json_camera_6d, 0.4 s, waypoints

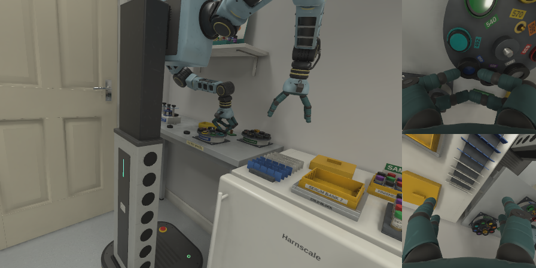R 325 -71 739, -7 91 41, -96 -18 24, 112, tips 19 -66 131, 19 66 131, -19 66 131, -19 -66 131. L 127 -17 1047, 5 89 45, -80 -23 55, 24, tips 19 20 109, 19 -20 109, -19 -6 103, -19 6 103. Base. Camera 1130, 11 -96 -25
{"right": {"position": [0.325, -0.071, 0.739], "rotation": [-0.288, 0.372, -0.882, -0.955, -0.177, 0.237], "gripper": 0.112, "thumb": [0.019, -0.066, 0.131], "index": [0.019, 0.066, 0.131], "middle": [-0.019, 0.066, 0.131], "ring": [-0.019, -0.066, 0.131]}, "left": {"position": [0.127, -0.017, 1.047], "rotation": [-0.595, 0.385, -0.706, -0.803, -0.232, 0.550], "gripper": 0.024, "thumb": [0.019, 0.020, 0.109], "index": [0.019, -0.020, 0.109], "middle": [-0.019, -0.006, 0.103], "ring": [-0.019, 0.006, 0.103]}, "base": [0.000, 0.000, 0.000]}

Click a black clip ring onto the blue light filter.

{"right": {"position": [0.325, -0.071, 0.738], "rotation": [-0.288, 0.372, -0.882, -0.955, -0.176, 0.237], "gripper": 0.112, "thumb": [0.019, -0.066, 0.131], "index": [0.019, 0.066, 0.131], "middle": [-0.019, 0.066, 0.131], "ring": [-0.019, -0.066, 0.131]}, "left": {"position": [0.126, -0.001, 1.053], "rotation": [-0.595, 0.385, -0.706, -0.802, -0.233, 0.550], "gripper": 0.009, "thumb": [0.019, 0.006, 0.101], "index": [0.019, -0.001, 0.094], "middle": [-0.019, -0.001, 0.099], "ring": [-0.019, 0.000, 0.099]}, "base": [0.000, 0.000, 0.000]}
